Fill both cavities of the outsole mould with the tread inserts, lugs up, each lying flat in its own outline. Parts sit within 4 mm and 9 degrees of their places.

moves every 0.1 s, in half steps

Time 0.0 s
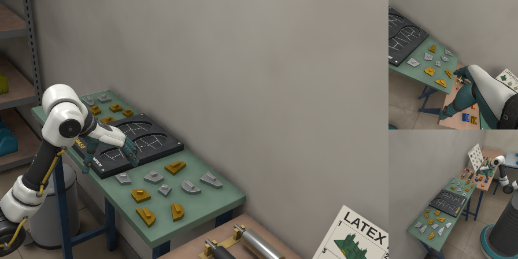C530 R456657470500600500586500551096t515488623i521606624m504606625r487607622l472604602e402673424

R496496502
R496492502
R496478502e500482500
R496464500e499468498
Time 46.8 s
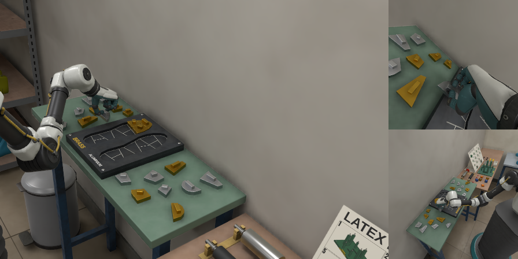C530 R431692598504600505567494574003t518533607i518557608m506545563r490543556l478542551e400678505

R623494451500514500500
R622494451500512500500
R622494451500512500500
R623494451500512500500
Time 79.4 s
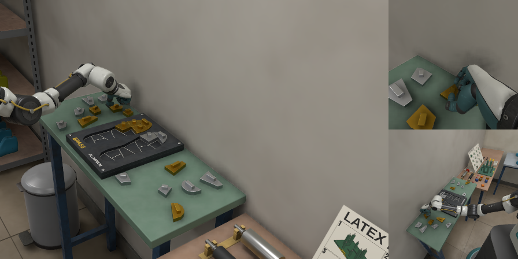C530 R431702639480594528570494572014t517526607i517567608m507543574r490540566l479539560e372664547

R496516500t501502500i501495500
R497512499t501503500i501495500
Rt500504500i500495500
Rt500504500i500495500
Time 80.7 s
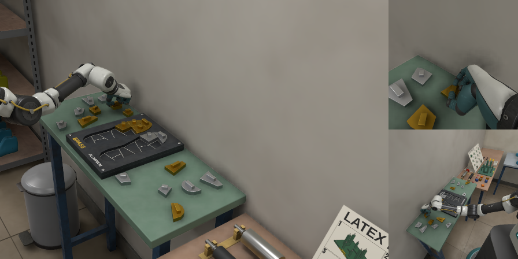C530 R431701639480594528570494572007t518531607i518561608m507543567r490540560l479539555e372665547

R503456485500510500500
R509470467500522500500m500500497r500501498l500501498
R517476447500534500500
R523484430501546502500
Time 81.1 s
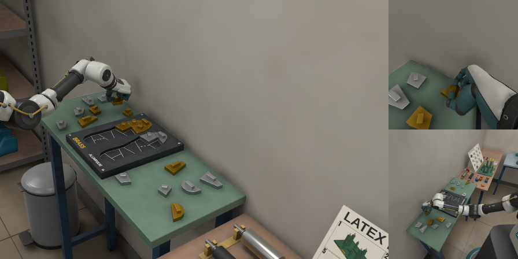C530 R434695634484594531579493561007t518531607i518561608m507543564r490541558l479540552e372668542

R530484417501554502500m500502499r500501499l500501499
R530486413500560500500
R531486410500560500500
R530488413500562500500r499501499l500501499
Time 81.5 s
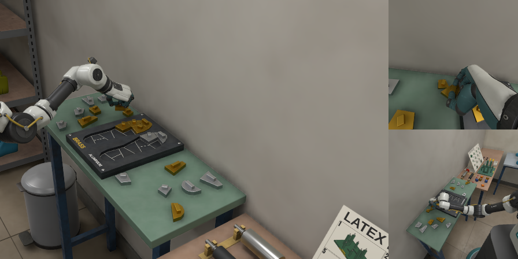C530 R440693617496593535596494527007t518531607i518561608m507545563r490542557l478541551e372673531

R532490412500562500500
R530494413498562501500
R531496410498560501500
R529500416501558502500
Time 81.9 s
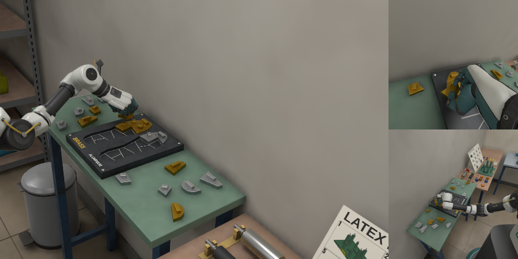C530 R447692600510593534599494486007t518531607i518561608m507545563r490542556l478542551e373675524

R527504424500554500500
R521510438498544501500
R514512456498532501500
R506512474500518500500
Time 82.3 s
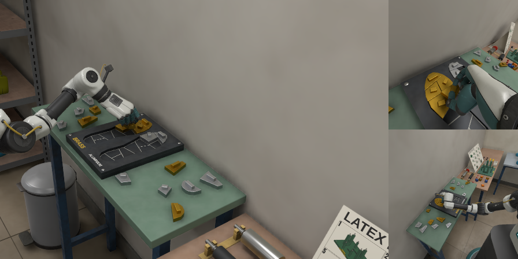C530 R452694587520593530590495457007t518531607i518561608m507545563r490542556l478542551e374674521

R500510488500508500500
R498508496
hold
hold
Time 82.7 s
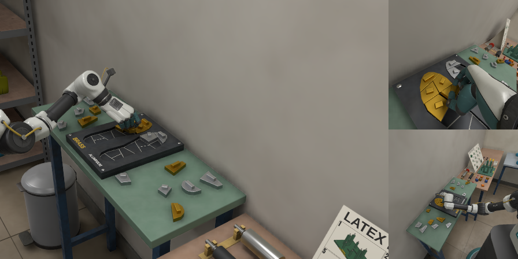C530 R453697586521593529588495453007t518531607i518561608m507545563r490542556l478542551e374675521

R497496499
hold
hold
R497496499
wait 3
R498498501490498503500
R500500504483498507500
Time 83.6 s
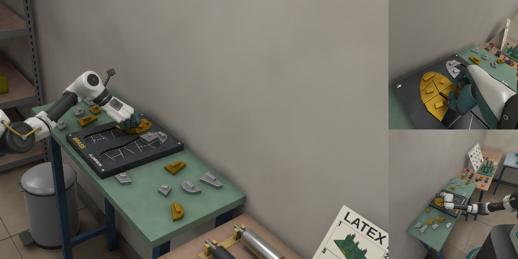C530 R453697586520594527589495454007t518531607i518561608m507545563r490542556l478542551e374675521

R500504504485498506500
R499506503
R497504504
R498498508
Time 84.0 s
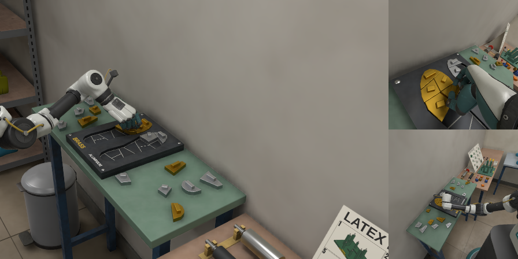C530 R454699587517596521589494455007t518531607i518561608m507545563r490542556l478542551e374674526

R497498504508500498500
R497502499514500497500
R497504495515500499500
R497504495513500502500
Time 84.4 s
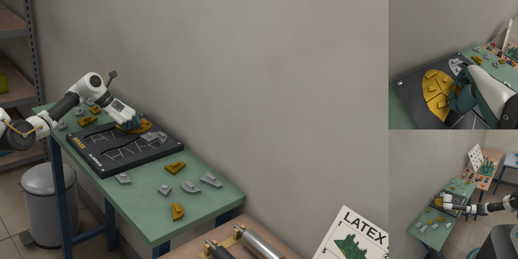C530 R454700587518594527589496455007t518531607i518561608m507545563r490542556l478542551e374675523

R498502496
R498500496
hold
R497496499
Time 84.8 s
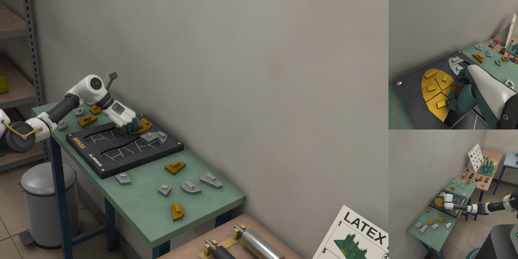C530 R454701587517594530589499455007t518531607i518561608m507545563r490542556l478542551e374675521

hold
hold
Rt500504498i501495498
R497494499t500500499i500499500
R497492499503500505500t500498500i500502500
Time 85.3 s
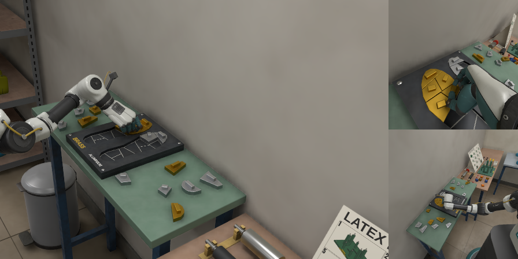C530 R454701587517594530589499455008t518530607i518561609m507545563r490542556l478542551e374675521

R497488499506500511500t500495501i500504500
R497482499506500511500t499494500i499506499m500499503r500499502l500499501
R494478501t499498499m500499506r501497503l501497503
R483476507499494503500t500500499r500499506l500499504
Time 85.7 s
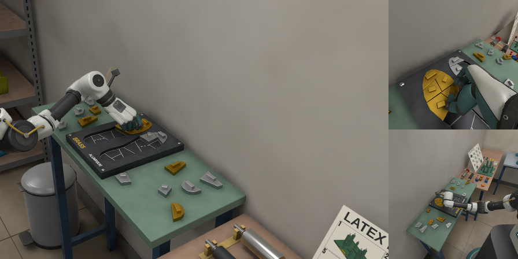C530 R453699587512594533589505455016t517525607i517567608m507544566r490541558l478541552e376673520

R470478516494484501500m499500506r500499504l500499503
R446486534489470501500t500501500m499500505r500500503l501499505
R425490550486456499500m500499505r500500502
R404492566483446498500r500500502l501500504
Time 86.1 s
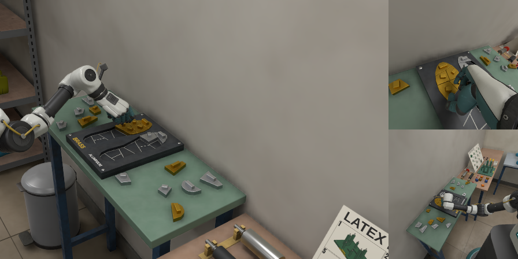C530 R442696595504596528597502476014t517526607i517568608m506543573r490540563l479539558e372675523

R396494573480440497500r500500502l500500502
R389496577479436495500r500500502
R389496577480434493500r500500502
R388496575483436489500
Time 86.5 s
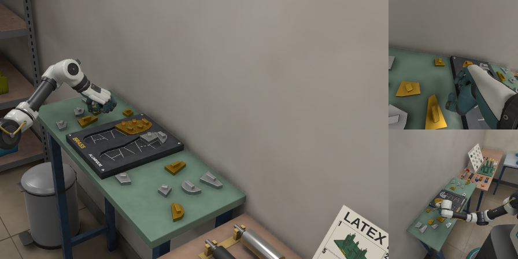C530 R420696609499599514598498519014t517527607i517568608m507543574r490540565l479539560e358679534

R390496574483436486500
R396504568486442487500
R408510562489448488500
R434518546492462490500
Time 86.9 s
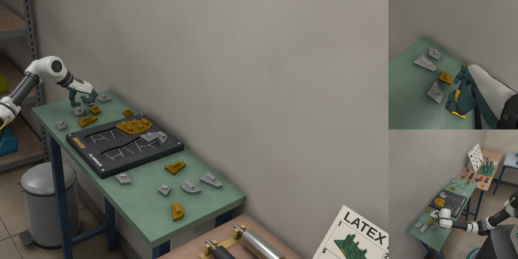C530 R402697622504600506584493554014t517527607i517568608m507543574r490540566l479539560e342680542

R455518529494474494500
R477516513498486496500
R490512503
R497506499
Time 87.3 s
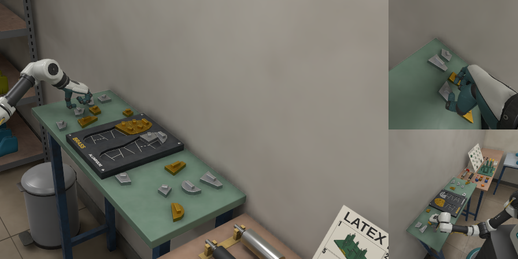C530 R398701625506600504579493561014t517527607i517568608m507543574r490540566l479539560e337680543

hold
R497498499
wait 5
R499496498
hold
hold
hold
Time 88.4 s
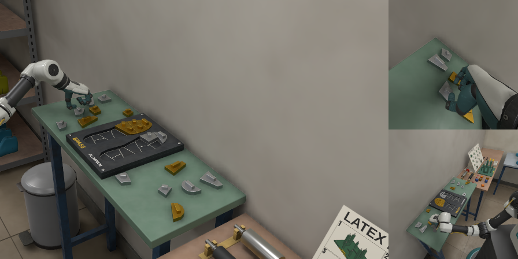C530 R398701625506600505579493561014t517527607i517568608m507543574r490540566l479539560e337681543

R497504499t501505500i501495500
R497510499
R497518499t500504500i500495500
R497518499i501495500
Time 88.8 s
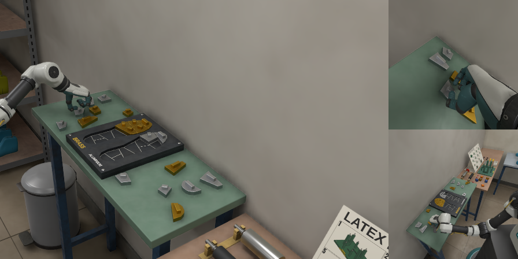C530 R398704625506600505579493561007t518531607i518563608m507543574r490540566l479539560e337681542

R497512499t500501500i501495500
Rt500496500i501495500
R499498498i500495500
Ri500495500
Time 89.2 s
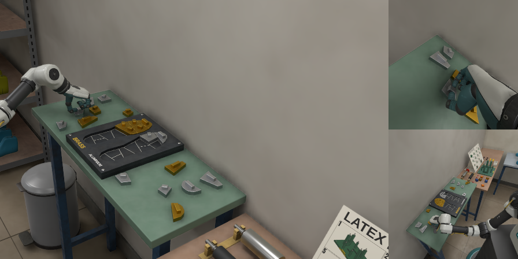C530 R398706625506600505579493561007t517528607i519556608m507543574r490540566l479539560e337681542

Ri500495500
Rt500502499i500499499
Rt500505498i500498498m500500499r500500499l500500499
Rt501507498i501496497m500500497r500500497l501500497
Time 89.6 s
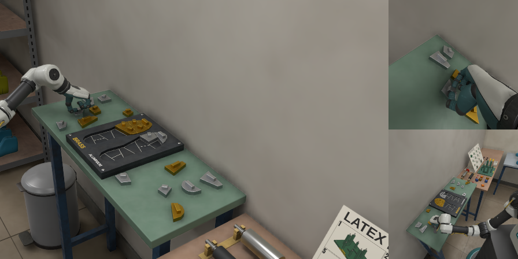C530 R398706625506600505579493561004t518530606i519555608m507543574r490540565l479539559e337681542

Ri501494497
R497490499t500504498i501493496m500500497r500500497l501501497
R497482499m500500497r500500497l501501497
R497468499m500500497
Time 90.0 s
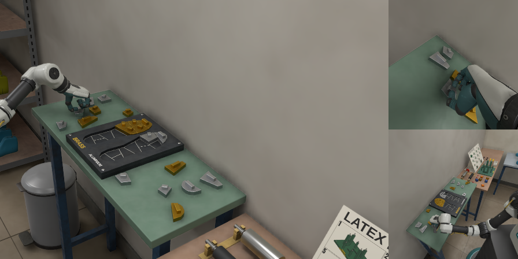C530 R398705625506600504579493561003t518532607i519556608m507543570r490540562l479540555e337681542

R496452500m500500497r500500497l500500498
R504448495500498500500
R517458486498496501500m500500497r500501497l500500498
R540472469498494501500
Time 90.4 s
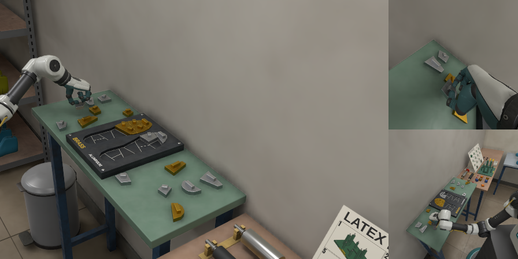C530 R400696624505600504578493563003t518532607i519556608m507543566r490540558l479540553e339680543

R565482453500490500500m500500497l500501498
R589486438500486500500
R604484427500484500500m500501498r499501499l500501499
R610482421500484500500
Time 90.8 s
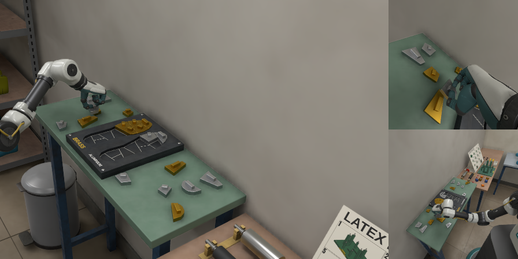C530 R419694611505600504572493570003t518532607i519556608m507544563r490541557l478541551e358680532

R612480421500484500500
R612484421501484502500m500501500r500502499l500501500
R612490421501482502500
R613494420500482500500
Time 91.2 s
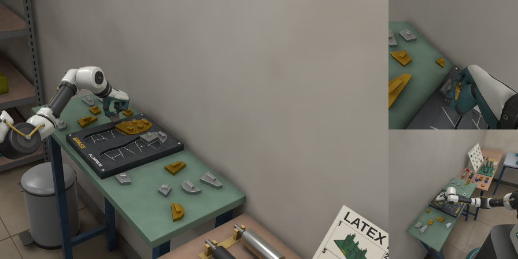C530 R441692595503600505563494578003t518532607i518556608m507545563r490543556l478542551e382670510

R612494421500484500500
R613494420500484500500
R614494421501484502500
R609496424500484500500
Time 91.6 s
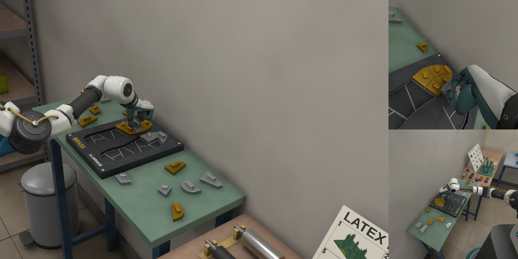C530 R464692580502600505554495584003t518532607i519556608m507545563r490543556l478542551e397654497

R599502432502486499500
R580508442502488499500
R556512460500490500500
R529512477
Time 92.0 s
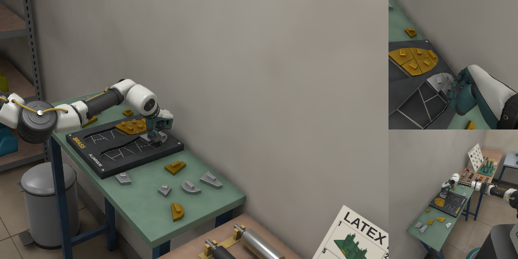C530 R478694570502600506548494588003t518532607i518556608m507545563r490543556l478542551e401647499

R507512492
R498508496
hold
R497498499
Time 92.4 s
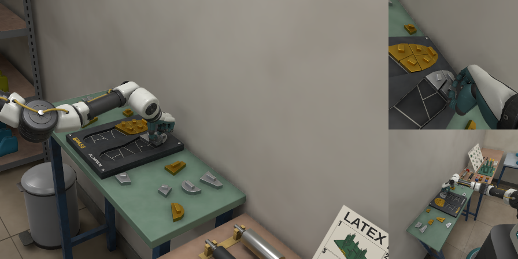C530 R480697569502600505547495588003t518532607i518556608m507545563r490543556l478542551e401647501

hold
hold
hold
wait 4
R493494499
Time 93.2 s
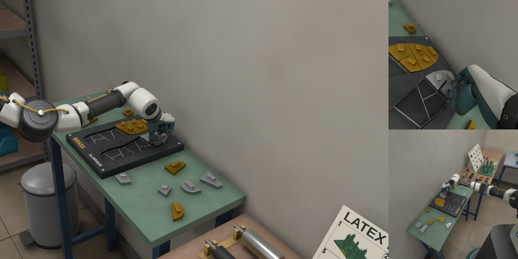C530 R480697569502600505547494588003t518532607i519556608m507545563r490543556l478542551e401647502

hold
hold
Rt498503497
hold
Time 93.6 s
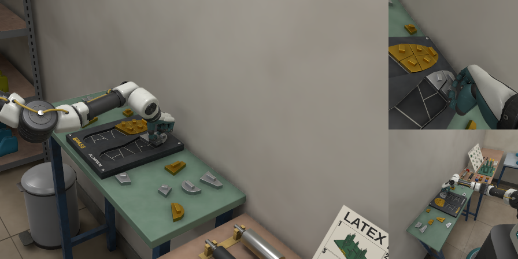C530 R480697569502600505547494588003t517532607i518556609m507545563r490543556l478542551e401647501

hold
R496498500493494492500
R494502501488490486500
R492506502491492487500
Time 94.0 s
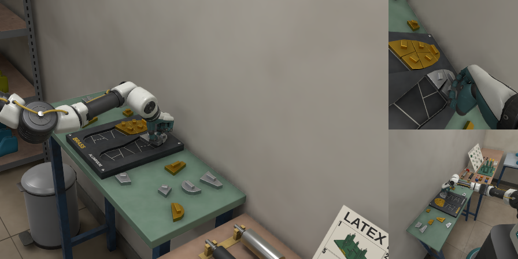C530 R480698569507600501543496590003t517532607i518556609m507545563r490543556l478542551e401648502

R494506501
R496504502499500498500
R496500505500500500500
R496498502506500503500
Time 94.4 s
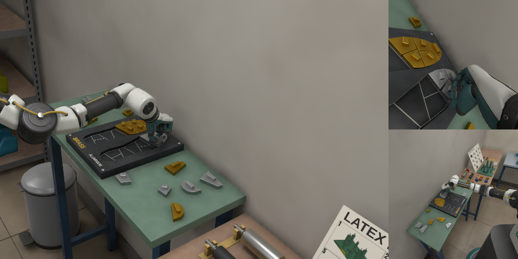C530 R479699570509600500542496591003t517532607i518556609m507545563r490543556l478542551e400650502

R499500498514500508500
R500502496516500509500
R500502496515500506500
R501502497510500501500
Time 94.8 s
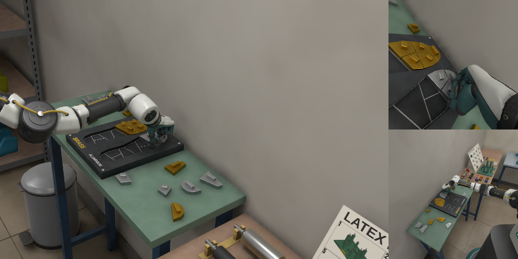C530 R480700570504600509543490590003t517532607i518556609m507545563r490543556l478542551e401648502

R502498499
R498498501
hold
hold
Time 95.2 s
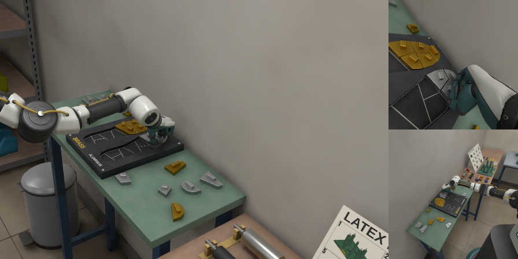C530 R480701570504599511543488590003t517532607i518556608m507545563r490543556l478542551e401648502

hold
Rt500501499i501496498
R496494497t501500500i500499500
R496492497t500498500i500502500
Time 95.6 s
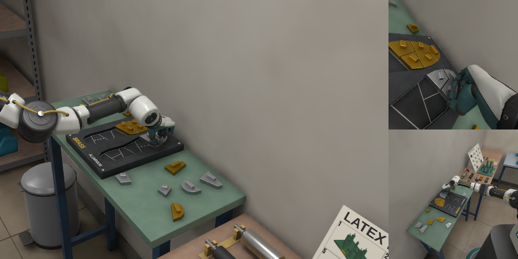C530 R480701570504599511543488590004t518532607i518556609m507545563r490543556l478542551e401648502

R496488497t499496500i499505500
R495482498t498490499i498514498m500499503r500499502l500499501
R492476498t498483502i498521499m500499506r500497503l501498505
R481476503t498490500i498516499m500498507r500499505l500499503
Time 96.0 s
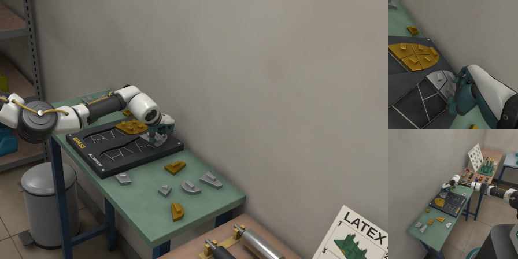C530 R480698570504599511542488590026t516518608i516574608m507544567r490541558l478540554e401647500

R467478514500504500500t499495500i499508500m499500506r500499503l501498503
R439484531498508501500t500500499m499500505r500500502l501498503
R417488543498510501500r500500502
R395492553498512501500m500500502r500500502
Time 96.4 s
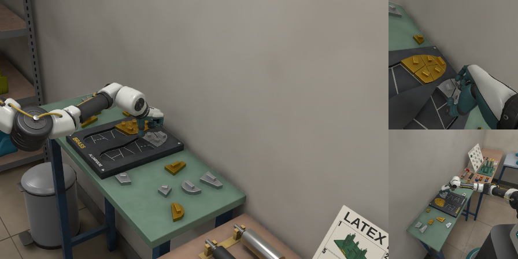C530 R470696575504599510546489588030t515516607i516578608m506544573r490541562l479538557e399648493

R384494559498514501500r500500502l500500502
R380496564498516501500r500500502
R380498564498516501500r500500502
R381498565498516501500r500500502l500501501
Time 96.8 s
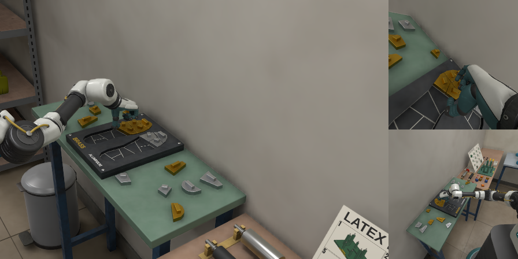C530 R445695588505600508556491582030t516516607i516578608m506544574r490541564l479538559e391660494

R381498565498516501500
R381498565498514501500r500499501
R382498563498514501500
R390504558498514501500
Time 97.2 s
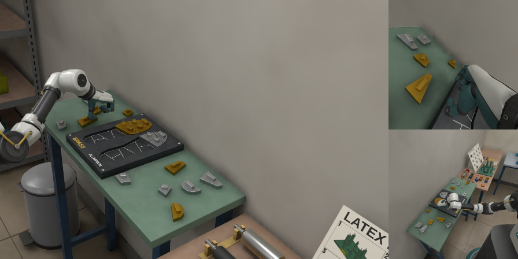C530 R422696601505600507565492576030t516516607i516578608m506544574r490540566l478539560e372677510

R403512551497512499500
R425518539497508499500
R450520525498506501500
R476516511
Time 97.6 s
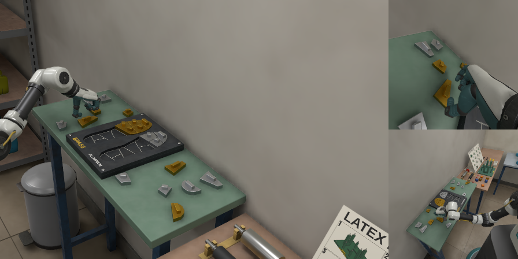C530 R409699608505600505569493572030t516516607i516578608m506544574r490540566l478539560e353684524

R492512502
R497506499
R497502499
hold
hold
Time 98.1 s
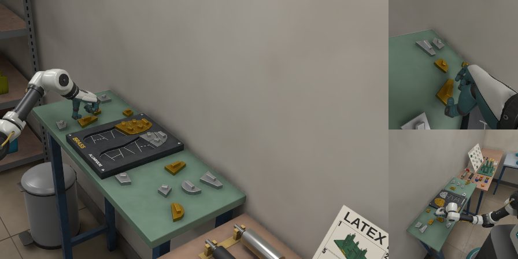C530 R408701608505600505569493572030t516516607i516578608m506544574r490540566l478539560e352684524

hold
hold
hold
R500498500
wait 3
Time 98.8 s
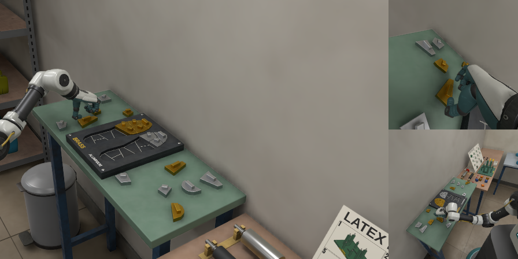C530 R409701608505600505569493572030t516516607i516578608m506544574r490540566l478539560e352684524

R498504501t501505499i501496500
R498512501
R497518499t501505500i501495500
R497518499i500495500
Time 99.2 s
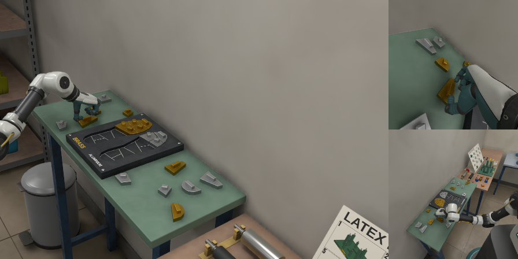C530 R409704608505600505569493572022t516521607i517573608m506544574r490540566l478539560e352685524

R497512499i500495500
R497506499t500501500i500495500
Rt500496500i501495500
Rt500501499i500498499
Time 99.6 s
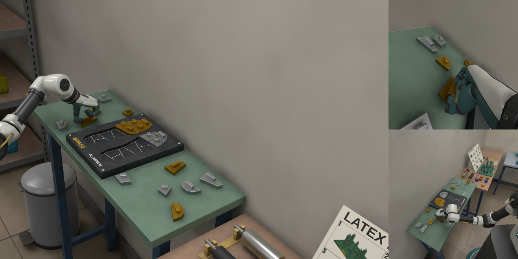C530 R409706608505600505569493572021t517520607i517568608m506544574r490540566l478539560e351685523

Rt501506498i501495498m500500498r500501498l501500498
Rt501511497i502492496m500500497r500500497
Rt501510497i502491496m500500497r500500497l501500497
R498490501t501511497i502489496m500500497r500500497
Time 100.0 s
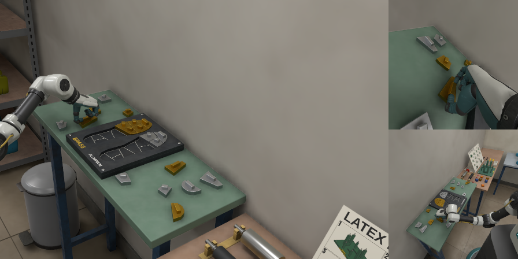C530 R409706608505600505569493572018t517523606i518568607m506544571r490540563l479539557e351685523

R498480501m500500497r500500497l501500498
R498464501m500500497r500500497l500500498
R497448499t500511495i501489495m500500497r500500497l500500498
R501444497500496500500
